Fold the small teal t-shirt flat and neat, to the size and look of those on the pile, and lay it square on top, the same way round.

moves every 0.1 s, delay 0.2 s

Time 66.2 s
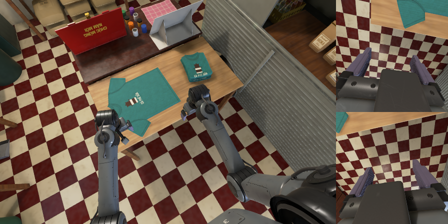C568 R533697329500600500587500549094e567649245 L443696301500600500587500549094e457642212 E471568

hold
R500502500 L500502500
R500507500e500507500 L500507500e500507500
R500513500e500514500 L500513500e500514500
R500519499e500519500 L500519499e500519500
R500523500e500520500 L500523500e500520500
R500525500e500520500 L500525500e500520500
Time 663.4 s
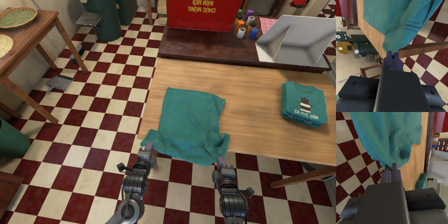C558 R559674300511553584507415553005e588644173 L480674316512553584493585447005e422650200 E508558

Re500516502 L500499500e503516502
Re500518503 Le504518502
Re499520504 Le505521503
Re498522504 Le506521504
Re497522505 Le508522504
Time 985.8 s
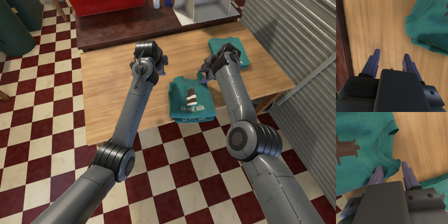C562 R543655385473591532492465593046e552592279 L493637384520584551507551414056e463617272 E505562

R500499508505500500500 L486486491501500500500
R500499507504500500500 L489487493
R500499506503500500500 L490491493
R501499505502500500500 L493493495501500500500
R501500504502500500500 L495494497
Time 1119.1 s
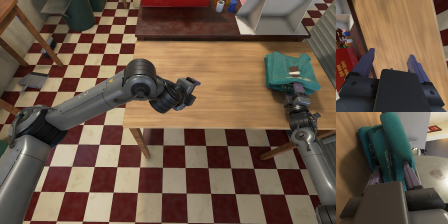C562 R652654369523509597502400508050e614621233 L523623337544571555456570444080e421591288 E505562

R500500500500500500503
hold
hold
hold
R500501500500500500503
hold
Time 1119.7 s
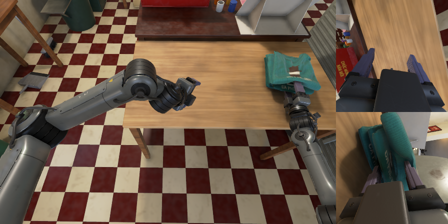C562 R652654369523509597502400508057e614621233 L523623337544571555456570444080e421591288 E505562

R500500500
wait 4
R500500499
hold
R500500498
R499500497
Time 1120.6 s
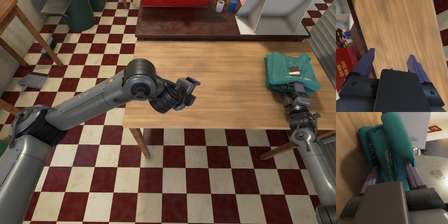C562 R652654368523509597502400508060e614621233 L523623337544571555456570444080e421591288 E505562

R499500496
R499500496
R499500495
R499500495
R499500495
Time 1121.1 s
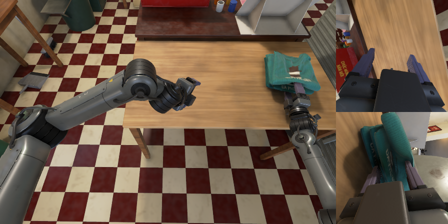C562 R651654366523509597502400509060e615622230 L523623337544571555456570444080e421591288 E505562

R499499495
R499500495
R500500495
R499500495
R499500495
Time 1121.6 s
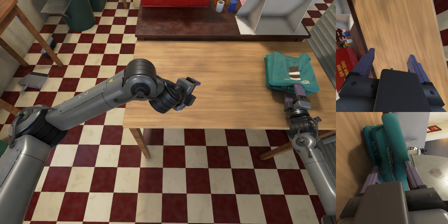C562 R651654363523509597502400509060e617622227 L523623337544571555456570444080e421591288 E505562

R499501495
R499500496
R499500495
R499500495
R498500495
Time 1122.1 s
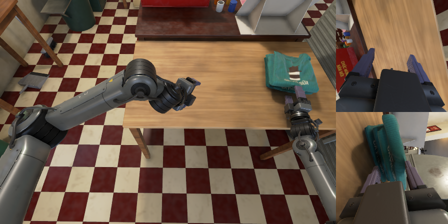C562 R650654361523509597502400509060e618623223 L523623337544571555456570444080e421591288 E505562

R499500496
R499501496
R499500497
R500500498
R501500498
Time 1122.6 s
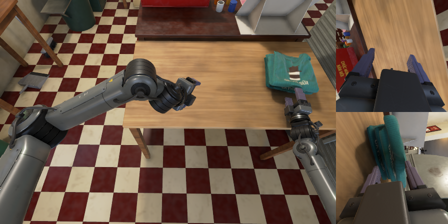C562 R650655358523509597502400509060e619623221 L523623337544571555456570444080e421591288 E505562

hold
hold
hold
R499499500
R500498501
R501497501
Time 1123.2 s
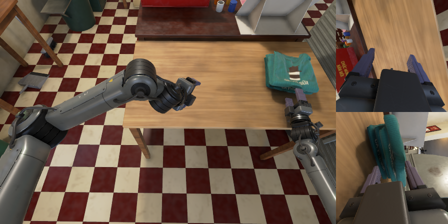C562 R650654358523509597502400508060e619623220 L523623337544571555456570444080e421591288 E505562

R500497501
R500496501
R500496501
R501495502
R501495502
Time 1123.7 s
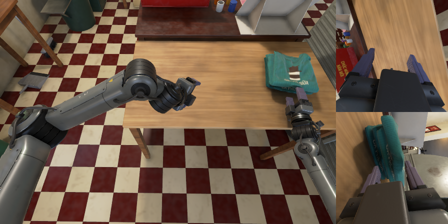C562 R650653358523509597502400509060e619622220 L523623337544571555456570444080e421591288 E505562

R501495503
R501496503
R501497503
R501498504
R501499504
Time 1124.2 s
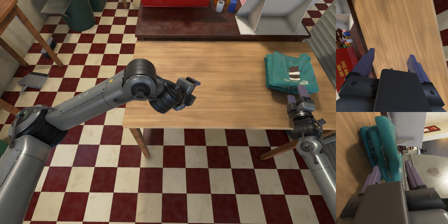C562 R651650360523509597502400508060e620621221 L523623337544571555456570444080e421591288 E505562

R501500504
R501500505
R501500506
R501500506
R501500505
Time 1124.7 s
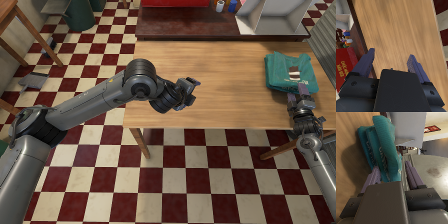C562 R651650363523509597502400508060e619621224 L523623337544571555456570444080e421591288 E505562

R501500504
R501500504
R501500505
R501500505
R501500504
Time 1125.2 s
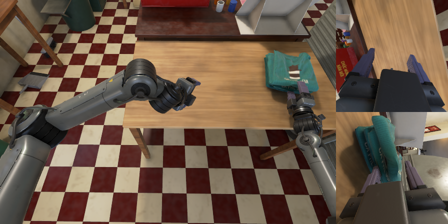C562 R652650365523509597502400509060e618621227 L523623337544571555456570444080e421591288 E505562

R501500504
R501500504
R501499504
R501499504
R501500504
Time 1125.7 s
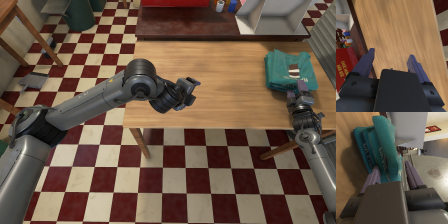C562 R652650367523509597502400509060e617620230 L523623337544571555456570444080e421591288 E505562

R501500504
R501500504
R501500504
R501500503
R501500503
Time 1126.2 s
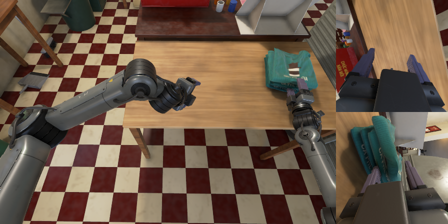C562 R653650369523509597502400508060e616620233 L523623337544571555456570444080e421591288 E505562

R501500503
hold
R500500502
hold
R500500502
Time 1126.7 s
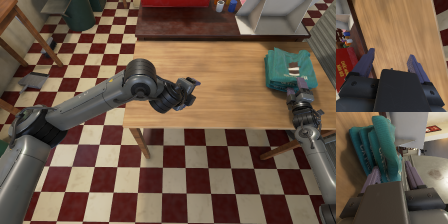C562 R653650370523509597502400509060e615620234 L523623337544571555456570444080e421591288 E505562

hold
hold
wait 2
R500500499
R499500497
R499500496
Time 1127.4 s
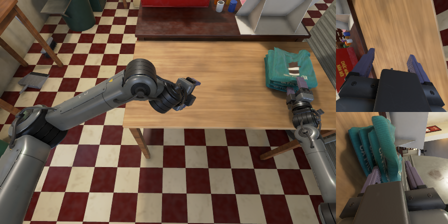C562 R653650371523509597502400509060e615620234 L523623337544571555456570444080e421591288 E505562

R498500495499500500500
R498499493
R498499492
R498499491499500501500
R499499491
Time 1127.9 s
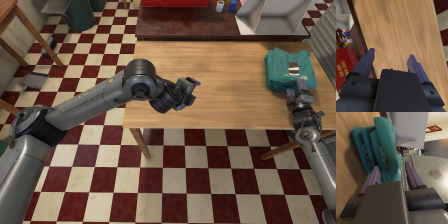C562 R652650367523510597502400509060e617620230 L523623337544571555456570444080e421591288 E505562

R499498493499500500500
R499498494498500500503
R500496496497500501500
R501494497495500501504
R501489497494500501500
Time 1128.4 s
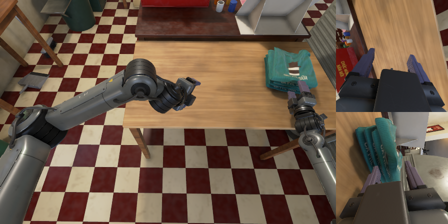C562 R651649364523514596503401513062e620619225 L523623337544571555456570444080e421591288 E505562

R502485497493500502500
R503482498492500502500
R503479498492500502505
R503478499493499502500
R504479499493499502500
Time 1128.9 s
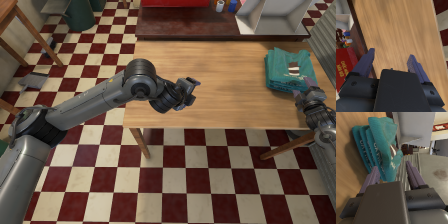C562 R652640362523527593506404527069e627612222 L523623337544571555456570444080e421591288 E505562

R504481499492500502500
R503484500492500502504
R504485503491500502500
R505487505491500502500
R505488509491500502500
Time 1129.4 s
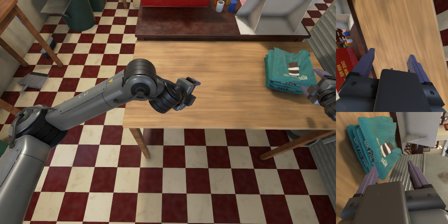C562 R655630362521542588510409541073e631604225 L523623337544571555456570444080e421591288 E505562

R505489512491500502504
R506488515491500502500
R506489516491500502500
R505490516492500502500
R505493515492500502503
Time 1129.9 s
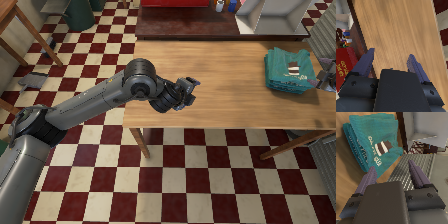C562 R658624369519557580513418556077e627596241 L523623337544571555456570444080e421591288 E505562

R504495513494500502500
R503495511495500501500
R503497508496500500500
R502497506498501500500
hold
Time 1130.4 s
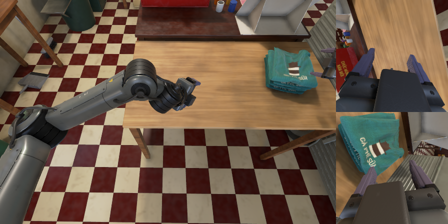C562 R660620376517566573515425564080e620584255 L523623337544571555456570444080e421591288 E505562

R500500500499500500500
hold
hold
R500500500501501500500 L498499499501500500500
R500500501 L495499498501499500500
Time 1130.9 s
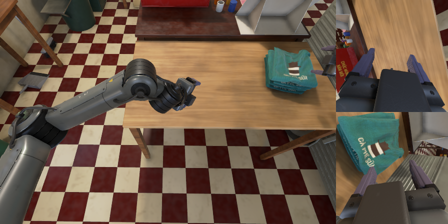C562 R660620376517567572515426565080e619583257 L523623337544571555456570444080e421591288 E505562

R500500501502501499500 L492499496
R500499502503502499503 L491498496501499499503
R500501501503503499500 L488497494502498499500
R500501501503503499500 L485497493502498499504
R500500502504503498500 L484496493502498499500
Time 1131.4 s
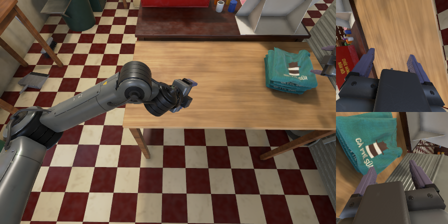C562 R660620377521564574516423562080e620586255 L519622335543569558458572445080e417592287 E505562

R500499503505503498500 L483496492502497499505
R500501502505504498500 L482495491502497499500
R500500502504504498503 L481495492502498498500
R500500502504504498500 L481496492502498498500
R500500502505504498500 L482496492502497499503
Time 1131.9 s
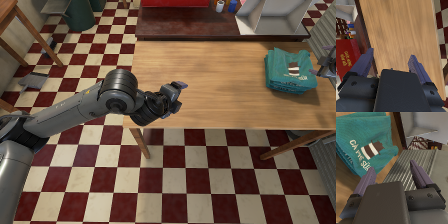C562 R660620378528557577517418554086e621592251 L509619331543566562463576446085e407592283 E505562

R500500502505504498500 L483496492502497499500
R500500502504503498500 L482496492502498499500
R500500502504503498500 L481495492502498499500
R500500502505504498504 L482495491502497498500
R500500502505504498500 L482496491502497498500
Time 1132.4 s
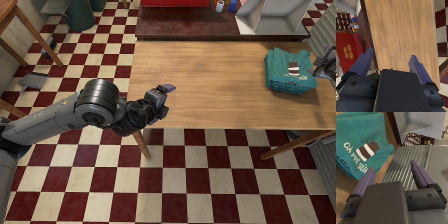C562 R660620379535549580518413546086e622596249 L499617326541562567467579448088e398592279 E505562

R500500502504504498505 L482496492502498499503
R499499503505504498500 L482496492502498499500
R499500503505504498504 L482495492502497499505
R500501501504503498500 L482496492502497499500
R501500501504503498500 L482496492502497499500
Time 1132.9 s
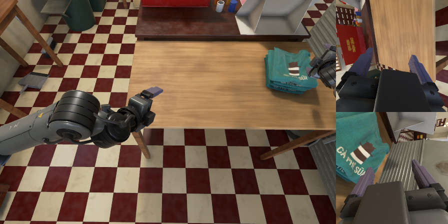C562 R660620381543540581518409536092e621599247 L488614321539558572472582449088e389591274 E505562

R501499501504504498500 L483496492502498499500
R499500502504504499500 L484496493502498499500
R499500501504503499500 L487497494502498499500
R500500501503502499500 L490497495
R501500501502501499500 L493498496501499499500
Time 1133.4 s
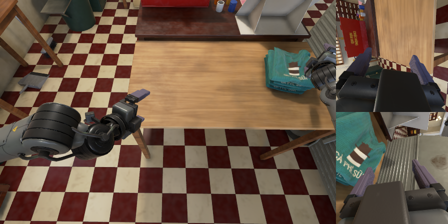C562 R660620381549533580517406528092e620602247 L479612317537554576476584452093e381590267 E505562

R500500501501501499500 L495499498
hold
L499500500
hold
hold
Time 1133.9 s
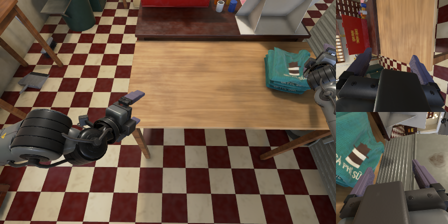C562 R660620381551531580517405526092e619602248 L477611316537553576477585452093e378589265 E505562

R501499500
R503499498 B500500501
R506500495500501500500 B500500504
R508501492 B500500506
R511500490500502500500 B500500509
R515500487500503500500 B500500511
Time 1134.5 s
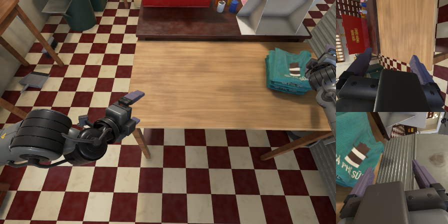C562 R662620380552531580517405526092e620602246 L477611316537553576477585452093e378589264 E505562

R516500484500503500500 B500500513
R519500481500503500500 B501500515
R522500479500503500500 B501500517
R523500478500504500500 B500500519
R524500475500504500500 B500500520
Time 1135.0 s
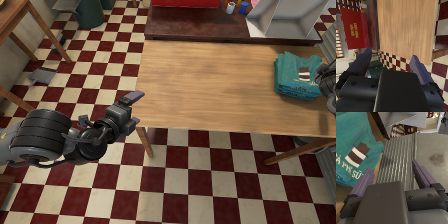C562 R672620370556531577518405525092e625602239 L477611316537553576477585452093e378589264 E505562

R524501472500504500500 B500500521
R526500471500504500500 B501500522
R526500471500504500500 B501500523
R525500471500505500500 B500500523
R524500470500505500500 B500500522
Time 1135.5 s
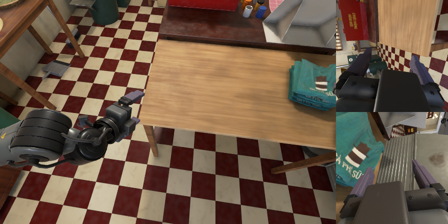C562 R686620355562531572520405523092e632600227 L477611316537553576477585452093e378589264 E505562

R524500469500505500500 B501500522
R523500470500504500500 B501500522
R521500472500504500500e511486479 L500499501 B500500521
R519500473500504500500 Le500496501 B500500519
R518500474500504500500 B500500518
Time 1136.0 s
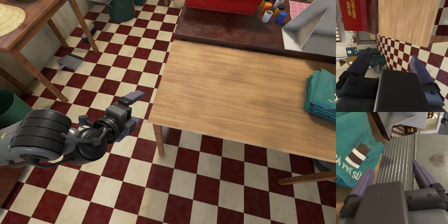C562 R699620338568531566522405521092e638595214 L477611316537553576477585452093e378589264 E505562

R516500477500503500500 B500500516
R513500479500503500500 B501500514
R511500482 B501499513
R509500486500502500500 B500499511
R508500489 B500500508
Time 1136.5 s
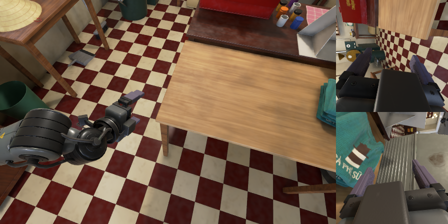C562 R707620326572531562523405520092e642588206 L477611316537553576477585452093e378588265 E505562

R505500492 B500501505
R502500496
hold
hold
hold
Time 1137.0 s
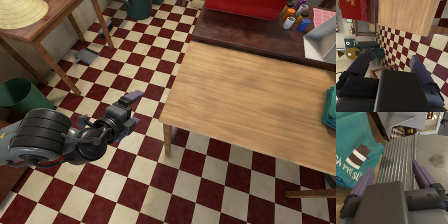C562 R709620322573530561524405519092e643585204 L477611316537553576477585452093e378588265 E505562

hold
R500500500
R501500498 B500500501
R503500494500501500500 B500500503
R505500491 B500500505
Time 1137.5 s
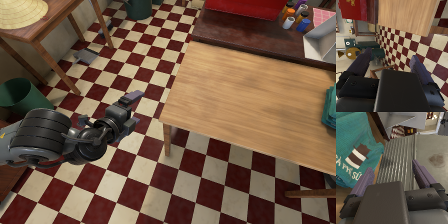C562 R710620322573531561524405519092e643585204 L477611316537553576477585452093e378588265 E505562

R507500489500501500500 B500500508
R509500486500502500500 B500500510
R510500482500503500500 B500500512
R512499479500503500500 B500500513
R513499477500503500500 B500500515
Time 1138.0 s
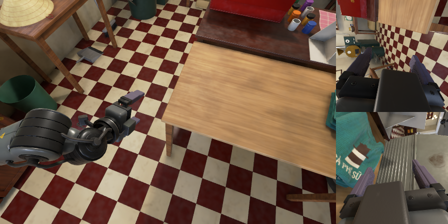C562 R714620315575530559524405519092e644578200 L477611316537553576477585452093e378588265 E505562

R513500475500503500500 B500500517
R514500472500504500500 B500500519
R515500470500504500500 B500500520
R515500467500504500500 B500500520
R515500465500505500500 B500500521
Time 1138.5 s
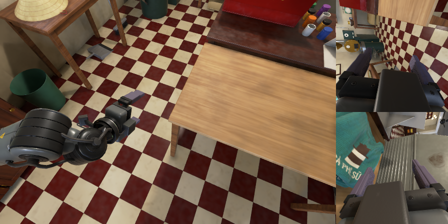C562 R722620300579530554525405517092e645558199 L477611316537553576477585452093e378588265 E505562

R516500464500505500500 B500500522
R515500464499505500500 B500500523
R514500463499505500500 B500500523
R514500463500505500500 B500500523
R513500463500504500500 B500500523
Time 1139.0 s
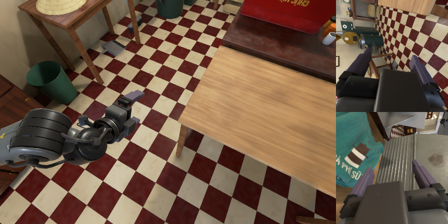C562 R730620280583530546526405515092e643545198 L477611316537553576477585452093e378588265 E505562

R512500463500504500500 B500500523
R511500464500505500500e496487501 B500500522
R511500465500505500500e497490501 B500500521
R510500467500504500500 B500500520
R508501468500504501500 B500500519
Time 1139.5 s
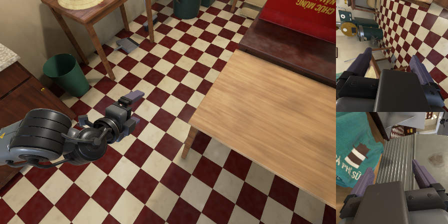C562 R737620259587530539527405512092e641538197 L477611316537553576477585452093e378588265 E505562

R506501470500504500500 B500500518
R506500473500503500500 B500500516
R505500476500503500500 B500500515
R505499479 B500500513
R504500482500502500500 B500500511
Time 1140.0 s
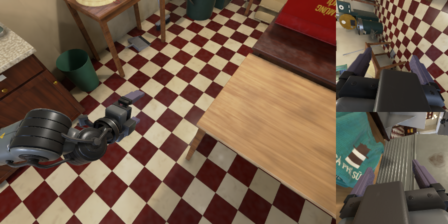C562 R740620243589530533529405510092e640535196 L477611316537553576477585452093e378588265 E505562

R503500485 B500500509
R502500489500502500500 B500500507
R501500493 B500500504
R501500497
hold
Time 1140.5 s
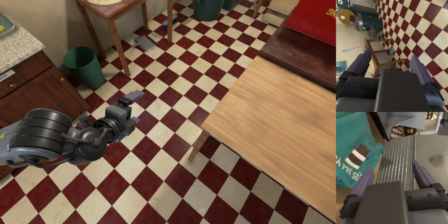C562 R742620236590530530529405509092e639534195 L477611316537553576477585452093e378588265 E505562

R500500500
hold
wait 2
L500501500
Re499500500 L500503500e500503500
Re498501500 L500506500e500506500
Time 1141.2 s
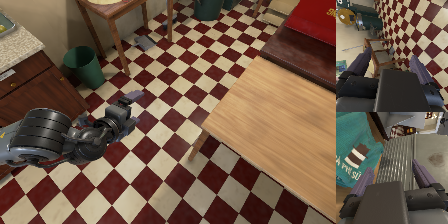C562 R742620236590530530529405509092e639534195 L477611316537553576477585452093e377588265 E505562

R500499500e497502499 L500508500e500508501
Re496502499 L500509500e500509501
Re496502499 L500511500e500511500
Re496503499 L500513500e500514500
Re495504499 L500515500e500516500
